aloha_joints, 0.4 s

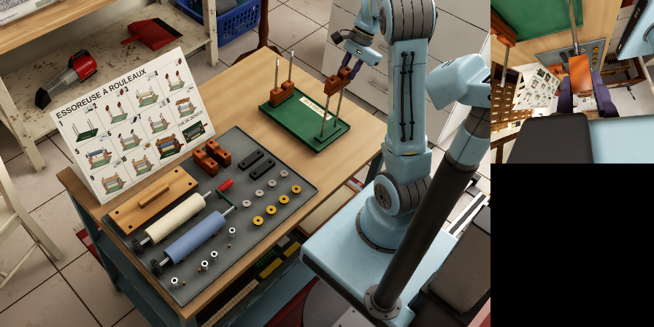R joints 21 20 -24 107 2 94 5, 410 -193 253, 2 50 -87, -100 3 -1, 25. Torso joints 498. Base. Camera -168 756 1168, 45 -43 -78, -69 -72 0
[0.366, 0.356, -0.422, 1.875, 0.040, 1.632, 0.093, 0.35, 0.498, 0.000, 0.000, 0.000]

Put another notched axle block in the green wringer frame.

[0.371, 0.379, -0.420, 1.902, 0.081, 1.585, 0.078, 0.00, 0.498, 0.000, 0.000, 0.000]
